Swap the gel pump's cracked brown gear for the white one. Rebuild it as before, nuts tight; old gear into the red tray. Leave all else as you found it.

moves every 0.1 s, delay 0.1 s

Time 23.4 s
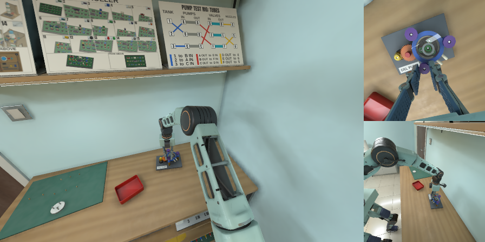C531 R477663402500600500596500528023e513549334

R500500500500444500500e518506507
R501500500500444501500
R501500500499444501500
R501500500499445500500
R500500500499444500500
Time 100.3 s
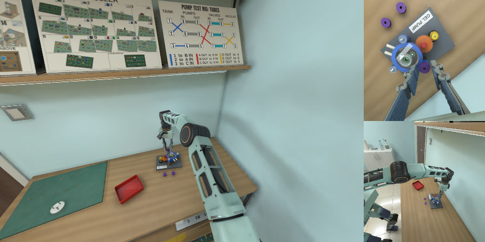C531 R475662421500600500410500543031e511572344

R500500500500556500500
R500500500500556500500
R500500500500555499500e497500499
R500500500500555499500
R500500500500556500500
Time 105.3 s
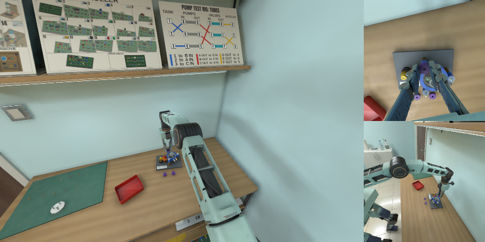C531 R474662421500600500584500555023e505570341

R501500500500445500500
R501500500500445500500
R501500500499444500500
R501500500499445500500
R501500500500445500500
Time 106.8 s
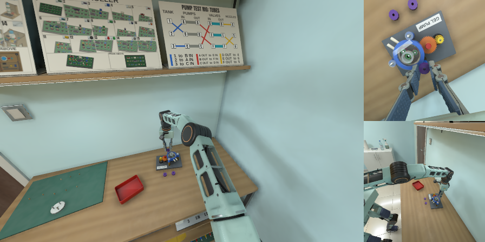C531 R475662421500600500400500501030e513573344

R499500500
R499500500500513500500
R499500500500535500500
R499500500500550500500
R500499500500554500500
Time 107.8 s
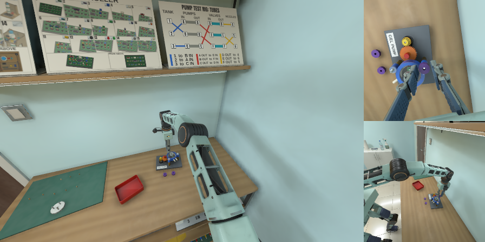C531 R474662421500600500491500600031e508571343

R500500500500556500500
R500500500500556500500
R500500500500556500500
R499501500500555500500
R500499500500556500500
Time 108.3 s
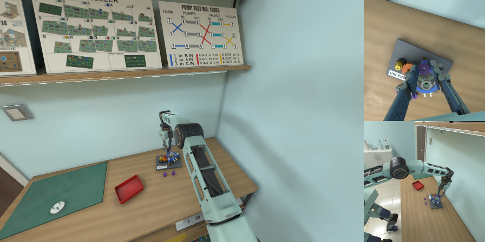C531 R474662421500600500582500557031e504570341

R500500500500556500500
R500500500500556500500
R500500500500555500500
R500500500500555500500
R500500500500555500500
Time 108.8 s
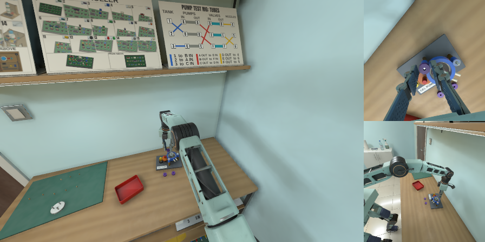C531 R474662421500600500591500458031e501570340

R500500500500556500500
R500500499500556500500
R501500500500556500500
R500500500500556500500
R500501500500556499500
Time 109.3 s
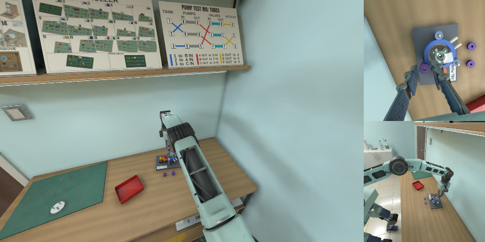C531 R474662421500600500510500400031e497570339

R500500500500553499500
R500500500500550500500
R500500500500541500500
R500500500500529500500
R499500500500517500500
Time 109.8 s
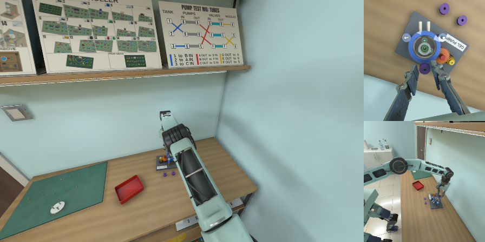C531 R474662421500600500434500425031e494571338

R500500500500508500500
hold
hold
R500500500500500500469
hold
hold
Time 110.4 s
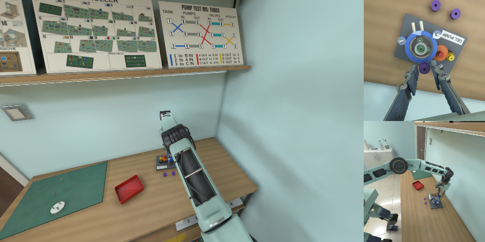C531 R474662421500600500428500430029e494571338

hold
hold
hold
R500500500500496500500
R500500500500476500500
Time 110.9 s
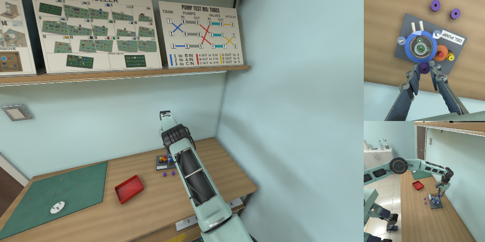C531 R474662421500600500429500430023e494571338

R500500500500456500500
R500500500500447500500
R500500500500445501500
R500500500500444501500
R500500500500444500500
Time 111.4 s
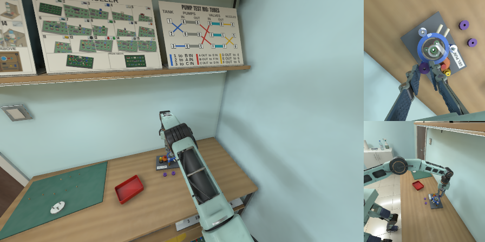C531 R474662421500600500506500400023e497570339

R500500500500444500500
R500500500500444500500
R500500500500445500500
R501500500499445500500
R501500500500444500500
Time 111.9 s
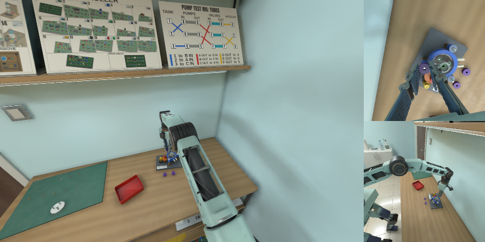C531 R474662421500600500589500454023e501570340

R500500500500444500500
R500500500499445500500
R500500500500444500500
R501500500500444500500
R501500500499445500500
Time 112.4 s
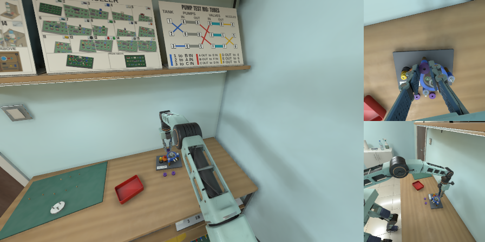C531 R474662421500600500584500554023e505569341

R501500500500444500500
R500500500500444500500
R500500500500444500500
R500500500500445500500
R501500501500444500500
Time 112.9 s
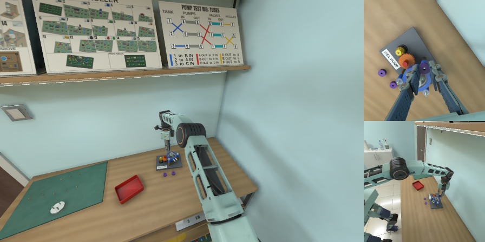C531 R474662421500600500495500600023e508570343

R501500501500445500500
R501500501500445500500
R500500501500445500500
R500500501500447500500
R501500501500453500500
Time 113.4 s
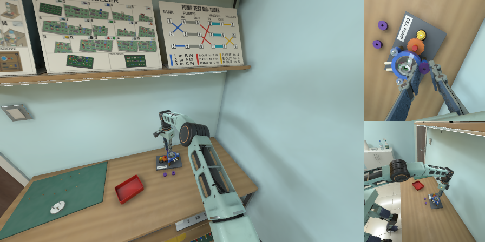C531 R474662421500600500412500548023e511572344

R501500501500464500500
R501500501500476500510
R500500501500488500508
hold
R499500499
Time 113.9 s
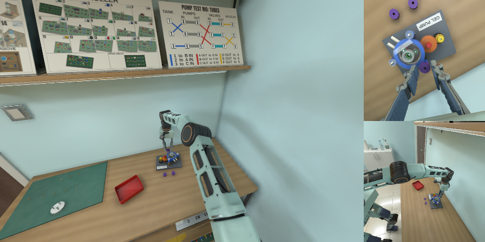C531 R475662421500600500400500501031e512573344

R500500499500503500500
R500500500500521500500
R500500500500540500500
R500500500500549500500
R500500500500551500500
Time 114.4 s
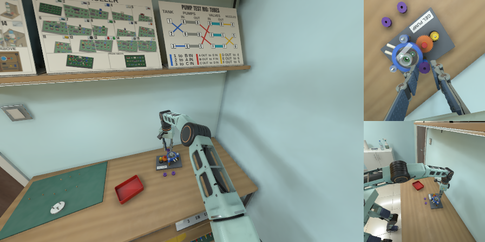C531 R475662421500600500408500539031e511571344

R500500500500552500500
R500500500500551500500
R499500499500551500500
R499500500500550500500
R500500500500550500500
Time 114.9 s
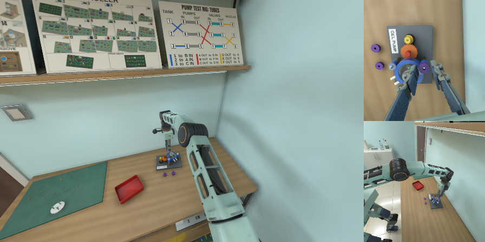C531 R474662421500600500480500598031e508570342

R500500500499551500500e497502499
R500500500499552500500
R501500500500551500500
R500499500500551500500
R499499500500551500500
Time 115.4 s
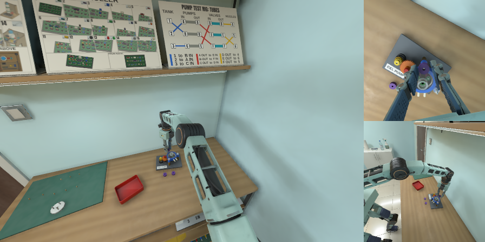C531 R474662421500600500568500574031e505570341

R500501500500551499500
R500501499500550500500
R500500499500551500500
R500500500500551500500
R499500500500549500500
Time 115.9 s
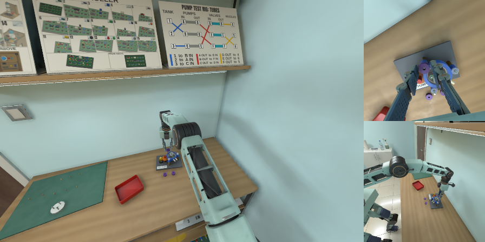C531 R474662421500600500599500487031e502569340

R500500500500546500500
R500500500500535500500
R500500500500523500500
R500500500500512500500
hold
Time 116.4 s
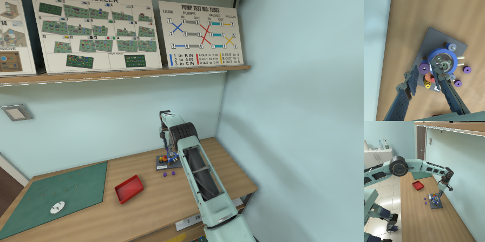C531 R474662421500600500571500430031e500570340

hold
R500500500500500500469
hold
hold
hold
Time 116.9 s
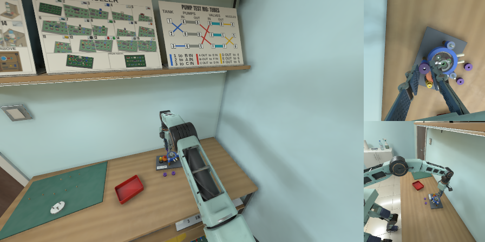C531 R474662421500600500570500428024e500570340

hold
hold
R500500500500496500500
R500500500500478500500
R500500500500458500500
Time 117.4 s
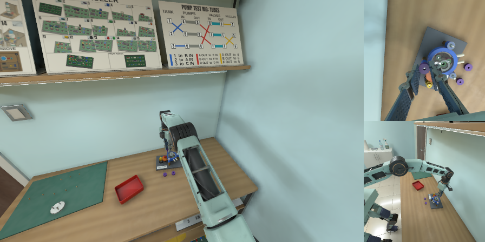C531 R474662421500600500574500433023e500570340

R500500500500448500500
R500500500500446500500
R500500500500447500500
R500500500500447500500
R500500500500447500500
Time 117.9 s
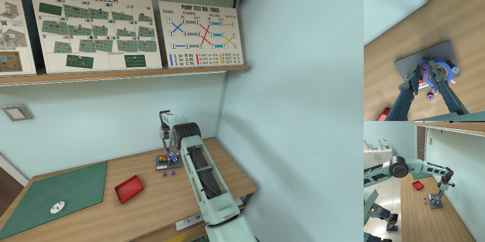C531 R474662421500600500597500523023e504569341

R501500500500446500500
R501500500500446500500
R500500500500447500500
R500500500500446500500
R500500501500447500500
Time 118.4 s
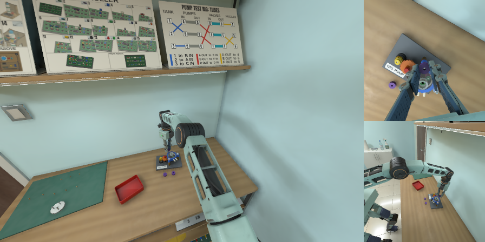C531 R474662421500600500533500594023e507570342

R501499501500447500500
R501499501500446500500
R501499501500447500500
R501498501500447500500
R501498501500450500500
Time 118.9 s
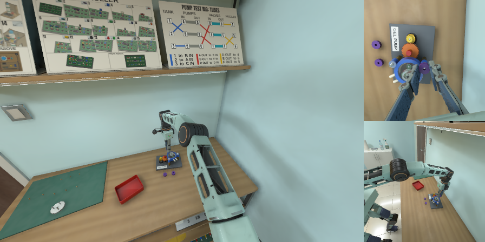C531 R474662421500600500439500579023e510571343

R500498500500454500500
R500500500500464500500
R500500500500476500500
R500500500500487500500
hold
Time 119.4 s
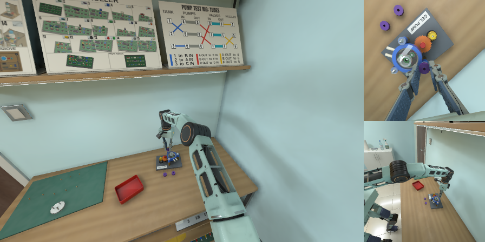C531 R474661421500600500403500524023e512572344

hold
R500490500
R500480499500503500500
R496480491500518500500
R491487481500535500500
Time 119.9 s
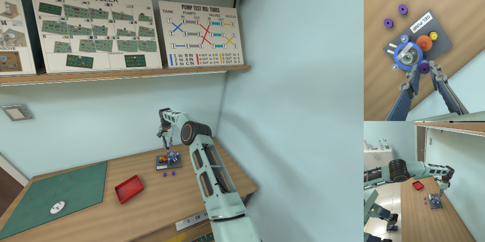C531 R474656421500600500404500527023e512567342

R488496474500545500500
R488502471499550500500
R488508471499552500500
R488510472499553500500
R488513472500552500500
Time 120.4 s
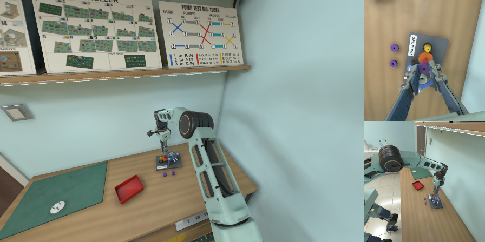C531 R468656406500600500460500592023e508553335

R488517472500552500500
R488521472499552500500
R488522472499552500500
R488523472500553500500
R488522473500551499500
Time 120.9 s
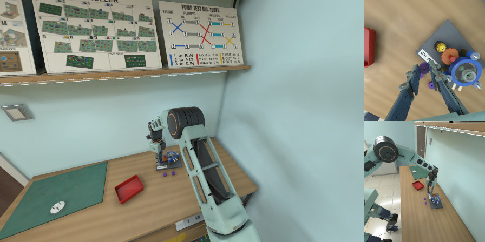C531 R461667391500600500554500584023e498547328

R489523475500546499500
R491524480500538500500
R495523488500523500500
R499521496500509500500
R500516499
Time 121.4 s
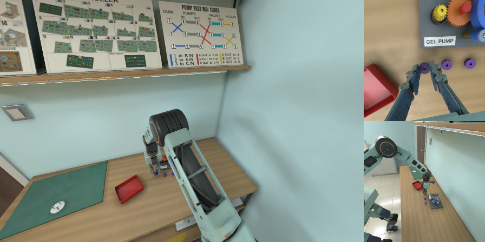C531 R456679381501600500594499534023e488551325

R500510500
R500505500
hold
hold
R500502500
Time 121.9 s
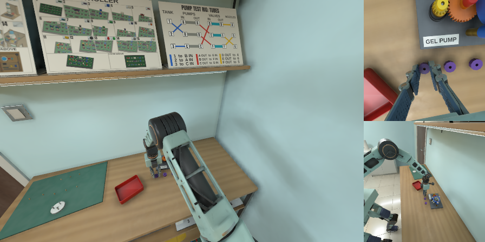C531 R456682381500600500594500533023e488552326

R500501500500500500512
hold
R500500500
hold
R500497500
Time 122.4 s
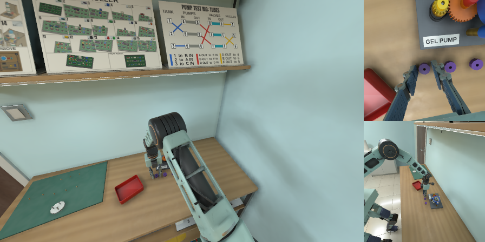C531 R456682381500600500594500533035e488552325

R500489500
R501478502
R507467509500501500500
R513461517500503500500
R520461525500504500500
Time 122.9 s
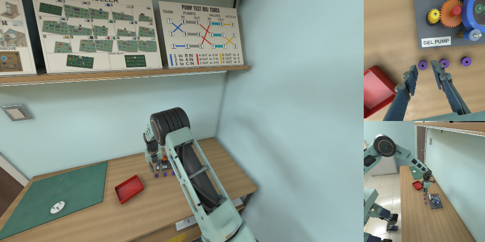C531 R459669385500600500595500531035e492545323

R523465530499505500500
R526471534499505500500
R528476536500505500500
R529481537500506500500
R528486536500506500500
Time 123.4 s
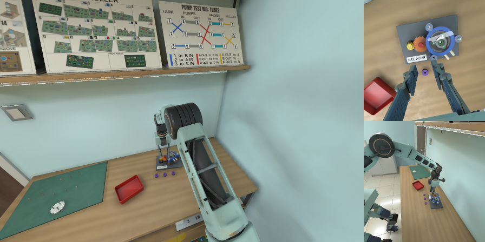C531 R474654403500600500598500521035e501546328

R523498529500505500503
R516510520501503500500
R508515510501502500500
R502513504
R500507501
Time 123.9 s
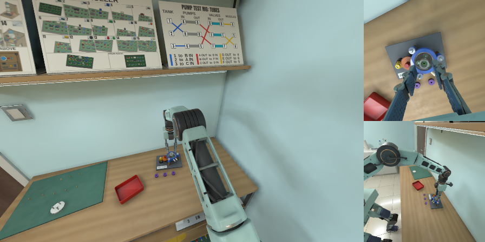C531 R481657412500600500599500516038e504553334

R500503500
hold
hold
hold
R499507500
R499514500
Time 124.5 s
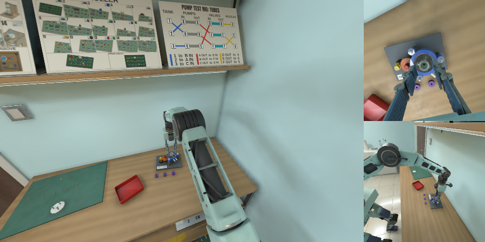C531 R481658412500600500599500516038e504554334

R500514499
R500509500
R500504500
hold
hold
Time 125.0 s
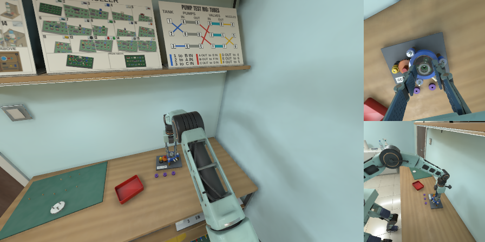C531 R481663412500600500599500516038e503556335

R500500500500500500462
R500500500
hold
hold
hold
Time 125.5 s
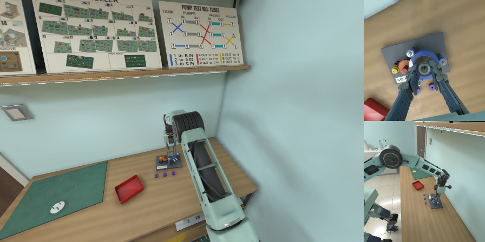C531 R481663412500600500599500516025e503556335

hold
hold
hold
R500490500
R502480499
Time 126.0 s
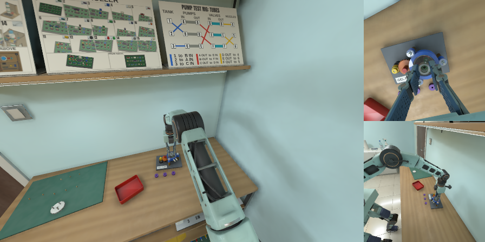C531 R481662412500600500599500516025e504555335

R510475491
R519479482
R529490473
R535503468
R536515467
